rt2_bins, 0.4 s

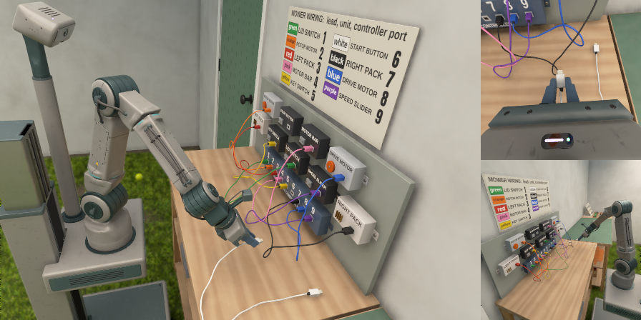R 467 -294 940, 67 2 -74, 3 -100 0, 17. Base. Camera 196 -908 1562, 29 83 -48, 95 -29 7

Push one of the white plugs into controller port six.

0 120 210 142 127 127 125 255 128 128 128
